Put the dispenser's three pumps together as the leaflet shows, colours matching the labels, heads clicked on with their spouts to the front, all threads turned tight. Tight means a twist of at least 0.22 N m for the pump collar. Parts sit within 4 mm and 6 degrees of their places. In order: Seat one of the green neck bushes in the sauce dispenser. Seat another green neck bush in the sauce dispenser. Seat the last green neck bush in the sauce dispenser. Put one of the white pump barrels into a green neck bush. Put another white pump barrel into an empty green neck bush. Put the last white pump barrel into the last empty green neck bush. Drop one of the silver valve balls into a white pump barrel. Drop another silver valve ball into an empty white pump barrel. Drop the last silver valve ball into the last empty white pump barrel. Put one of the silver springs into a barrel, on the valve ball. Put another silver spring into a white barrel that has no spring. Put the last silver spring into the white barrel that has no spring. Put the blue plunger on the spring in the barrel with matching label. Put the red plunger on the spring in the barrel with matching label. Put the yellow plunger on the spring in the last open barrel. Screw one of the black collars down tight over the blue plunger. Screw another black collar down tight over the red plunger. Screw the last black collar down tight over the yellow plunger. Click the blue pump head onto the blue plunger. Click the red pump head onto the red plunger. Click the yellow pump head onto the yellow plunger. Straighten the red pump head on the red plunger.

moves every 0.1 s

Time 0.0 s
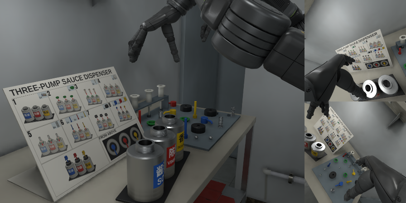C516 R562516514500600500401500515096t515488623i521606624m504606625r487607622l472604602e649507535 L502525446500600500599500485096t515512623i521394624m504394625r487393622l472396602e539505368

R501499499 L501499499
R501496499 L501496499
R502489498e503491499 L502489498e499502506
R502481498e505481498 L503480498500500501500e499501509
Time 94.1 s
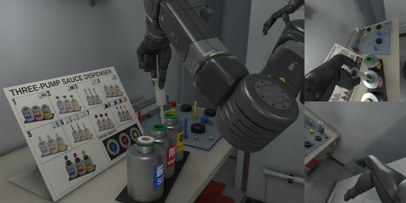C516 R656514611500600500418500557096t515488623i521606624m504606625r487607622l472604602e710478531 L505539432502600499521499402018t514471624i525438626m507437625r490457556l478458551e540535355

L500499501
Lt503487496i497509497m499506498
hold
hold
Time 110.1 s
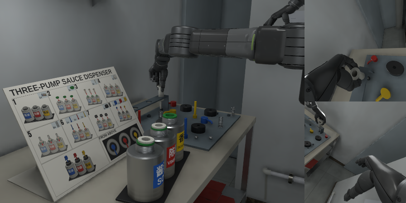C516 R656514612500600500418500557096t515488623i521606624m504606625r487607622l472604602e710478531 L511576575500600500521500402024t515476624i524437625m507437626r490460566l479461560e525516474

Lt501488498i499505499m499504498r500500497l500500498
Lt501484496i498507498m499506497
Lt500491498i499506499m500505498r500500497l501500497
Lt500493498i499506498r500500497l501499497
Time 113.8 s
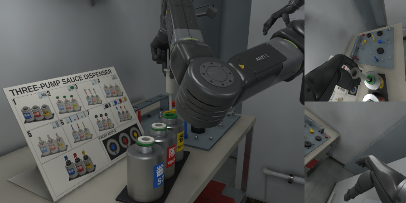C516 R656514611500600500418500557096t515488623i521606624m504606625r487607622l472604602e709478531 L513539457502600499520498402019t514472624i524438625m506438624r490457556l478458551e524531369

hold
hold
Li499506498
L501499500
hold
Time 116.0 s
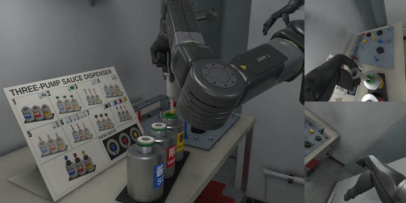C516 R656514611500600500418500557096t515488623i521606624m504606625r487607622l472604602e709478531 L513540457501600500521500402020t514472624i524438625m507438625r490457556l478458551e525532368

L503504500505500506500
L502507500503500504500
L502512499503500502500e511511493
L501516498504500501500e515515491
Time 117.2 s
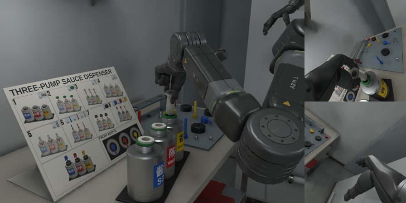C516 R656514611500600500418500557096t515488623i521606624m504606625r487607622l472604602e710478531 L514555455490596525520527406020t514472624i524438625m507438625r490457556l478458551e548550356

hold
hold
L500502499
L499505499499499501500
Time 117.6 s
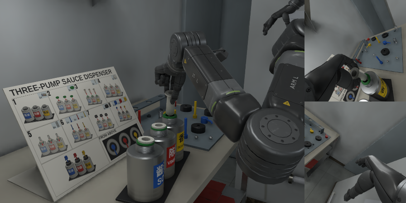C516 R656514611500600500418500557096t515488623i521606624m504606625r487607622l472604602e710478531 L514555455490596525520527406020t514472624i524438625m507438625r490457556l478458551e548550356

L500505499
L501502499500500500500
L500501498
L500500498
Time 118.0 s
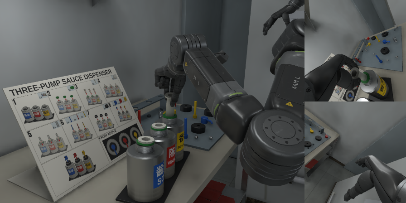C516 R656514611500600500418500557096t515488623i521606624m504606625r487607622l472604602e710478531 L514557455490596525521526406020t514472624i524438625m507438625r490457556l478458551e549550356

hold
L501500500499500500500
L500500503494500499500
L499500507489500498500t502492498i499505498m499503498
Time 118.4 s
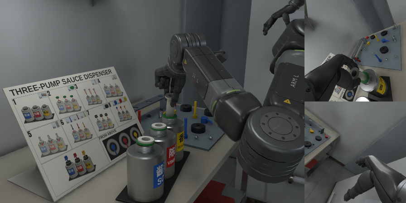C516 R656514611500600500418500557096t515488623i521606624m504606625r487607622l472604602e710478531 L514557455491598520521522405020t514472624i524438625m507438625r490457556l478458551e548549356

L498500509486500497500
L498501510486500497500e465477515
L499501507491500498500
L500502504
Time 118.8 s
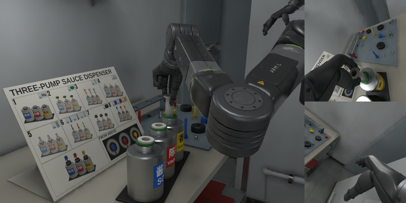C516 R656514612500600500418500557096t515488623i521606624m504606625r487607622l472604602e709478531 L513558457494600505521506402019t515472624i524437625m506438625r490457556l478458551e535540361

hold
hold
hold
hold
hold
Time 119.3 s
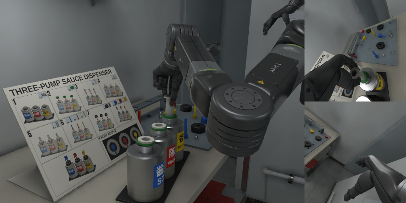C516 R656514611500600500418500557096t515488623i521606624m504606625r487607622l472604602e709478531 L513558457494600505521506402019t515472624i524437625m506438625r490457556l478458551e535540361

L500508500
L500516500499500499500
L501520499t500493498m500502499
L501518499500501499500e507505497
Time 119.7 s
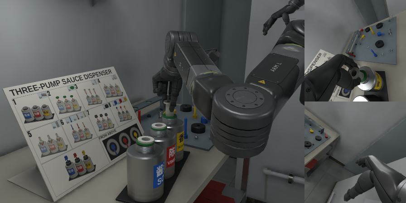C516 R656514611500600500418500557096t515488623i521606624m504606625r487607622l472604602e709478531 L513564457495600504521505402019t515472624i524437625m506437625r490457556l478458551e536540360

L501511500
L500504500
L500500500
hold
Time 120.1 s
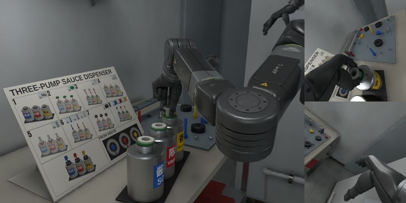C516 R656514611500600500418500557096t515488623i521606624m504606625r487607622l472604602e709478531 L513567457496600504521505402019t514472624i524438625m506437625r490457556l478458551e538541359

hold
Lt500497500i500503500m500501500
Lt500499500i500501500m500501500
Lt500501500i500499500m500499500
Lt500501500i500498500m500498500
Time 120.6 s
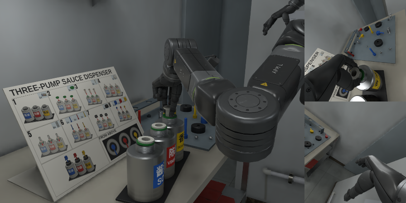C516 R656514611500600500418500557096t515488623i521606624m504606625r487607622l472604602e709478531 L513567457496600504521505402022t514473624i524436625m506436625r490457556l478458551e538541359

Lt500502500i500498500m500497500
Lt500503500i500497500m500497500
Lt501509500i500490500m500490500r500502503l500502503
Lt501512500i500487500m500487500r500503504l500501503
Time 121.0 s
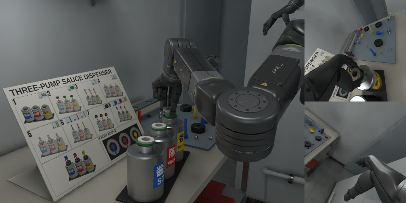C516 R656514611500600500418500557096t515488623i521606624m504606625r487607622l472604602e709478531 L513567457496600504520505402035t514479624i524429625m506429625r490458558l478459552e538541359

Li500489500r500502507l501502506
Ll500500504
Lt500501500r500500504l500500503
Ll500500502
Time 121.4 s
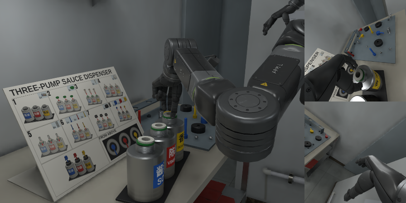C516 R656514611500600500418500557096t515488623i521606624m504606625r487607622l472604602e709478531 L513567457496600504520505402050t515486624i524421625m506421625r490460564l478460557e538541359

Lr500500502
Lr500500502
Ll500500501
hold
Ll501501501
L501498501t500497500i500503500m500503500
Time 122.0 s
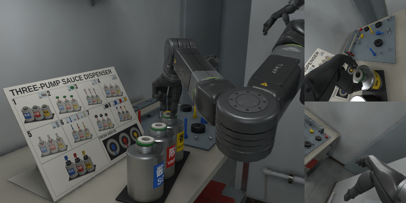C516 R656514611500600500418500557096t515488623i521606624m504606625r487607622l472604602e709478531 L513567457496600504521505402049t515486624i524421625m506421625r490460566l479461559e538541359

L501490501t500492500i500508500m500508500
L502483502500502500500t500498500i500501500m500501500
L505483506500507500500t501494500i499502500m500502500r500500499l500500499
L509490511499512500500t500498500i500504500m500504500r499500500l500500501e486495510
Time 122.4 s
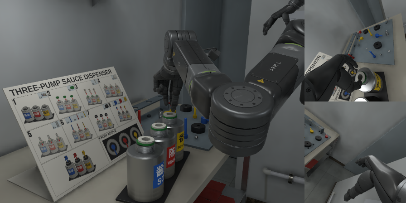C516 R656514611500600500418500557096t515488623i521606624m504606625r487607622l472604602e709478531 L515561458496600505514505401040t515480624i523425625m506425625r490460566l479461559e535539360

L514498517499519499500t500497500i500505500m500505500l500500501e482493514
L518504522499524499500t500497500i500505500m500505500l500500501e479490517
L519509525499527499500t500497500i500503500m500503500e476486520
L520513525499528500500t500497500r501500500e476485521
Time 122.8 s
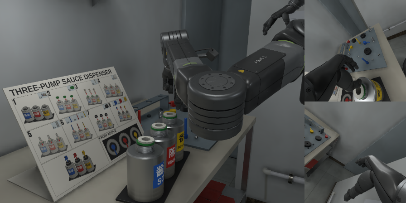C516 R656514611500600500418500557096t515488623i521606624m504606625r487607622l472604602e709478531 L522564467498600504481503402030t515477624i524431625m506431625r489460566l479461560e527535367

L520516525499529500500t500499500
L521517524499529500500t500494499i500504499m500504499r500500498l500500498
L521519524499528500500t500501500i500501500m501500500r499500500l500500499
L521519524499528500500t500495499i500503499m500503499r500500499e473465540
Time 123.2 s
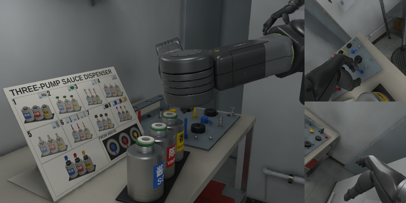C516 R656514611500600500418500557096t515488623i521606624m504606625r487607622l472604602e709478531 L530571477499600502444501417025t515474624i524434625m506433625r490460565l478461559e516526379

L520519524499528500500t500501501i500498501m500499501r500500501e475464546
L521520524499528500500l501500501e479469552
L520522523500526500500e483478552
Re500502500 L518525520500523500500m500499500e488488550
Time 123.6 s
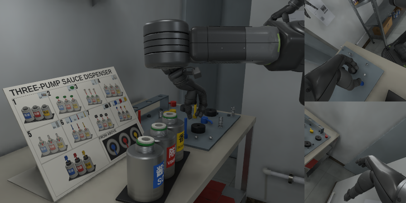C516 R656514612500600500418500557096t515488623i521606624m504606625r487607622l472604602e709478531 L538581487500600500417500444027t515474625i524432626m506433626r490460566l479461560e507513399

Re501501500 L512528513500516500500e493499538
L507531507500509500500
L503529501
L501524499501501500500
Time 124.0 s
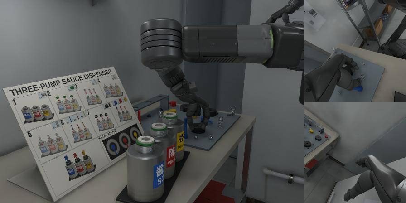C516 R656514612500600500418500557096t515488623i521606624m504606625r487607622l472604602e710479531 L540593490500600500411500454027t515474625i524432626m506432625r490460566l479461560e505513412

L500514499
L500505499
hold
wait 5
L501498499
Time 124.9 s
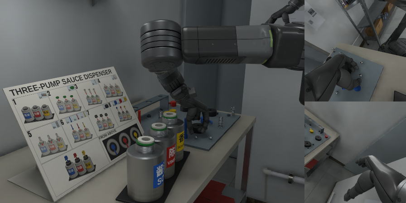C516 R656514612500600500418500557096t515488623i521606624m504606625r487607622l472604602e710479531 L540595490500600500411500454027t515474625i524432626m506432625r490460566l479461560e505514413

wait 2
L501499499
hold
L501500498
L500505497
L499510496499500501500
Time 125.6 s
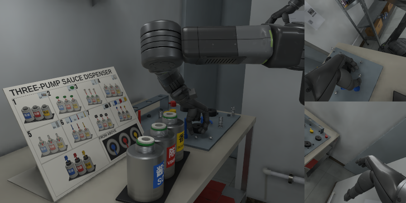C516 R656514612500600500418500557096t515488623i521606624m504606625r487607622l472604602e710479531 L540597489500600500411500454027t515474625i524432626m506432625r490460566l479461560e505514413

L500513497
L501512499
L501508500
hold
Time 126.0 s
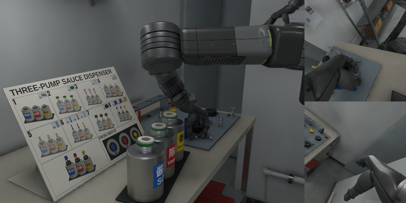C516 R656514612500600500418500557096t515488623i521606624m504606625r487607622l472604602e710479531 L540601489500600499411499454027t515474625i524433626m506432625r490460566l479461560e505515415

hold
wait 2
L500500499t500494500i500506500m500505500
hold
Lt500494500i500507500m500505500
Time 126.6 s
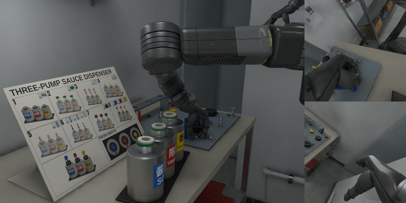C516 R656514612500600500418500557096t515488623i521606624m504606625r487607622l472604602e710479531 L540600489500600500411500454021t515471625i524434626m506436625r490460566l479461560e505516415

L499500498500500500500t500495500i500508499m500505500
Lt500495500i499509499m500505500
Lt500495500i499508499m500505500
Lt500495500i500506500m500505500
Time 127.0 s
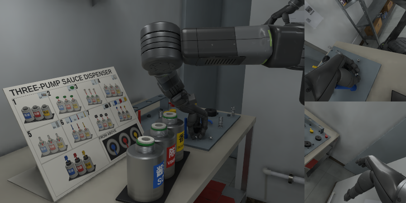C516 R656514612500600500418500557096t515488623i521606624m504606625r487607622l472604602e710479531 L540600489500600500411500454008t515466625i524443626m506441626r490460566l479461560e505516414

Lt500499500i500503500m500501500
Lt500495498i499502499m500502498r500500499l500500499
Lr500500497l500500498
Ll500500497
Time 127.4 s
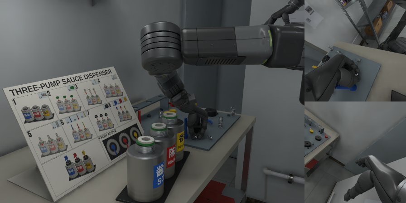C516 R656514612500600500418500557096t515488623i521606624m504606625r487607622l472604602e710479531 L540601489500600500411500454007t515465625i523444626m506442625r490460565l479461559e505516414

Lr500500497
hold
L501492499i500502499r500499498l500499498
L501480499
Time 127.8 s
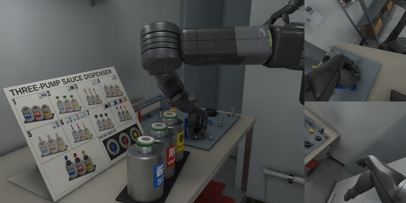C516 R656514612500600500418500557096t515488623i521606624m504606625r487607622l472604602e710479531 L540600489500600499411500454007t515465624i523444625m506442625r490460562l479461556e505515414

L500469498
L498465494
L493464486
L487463474
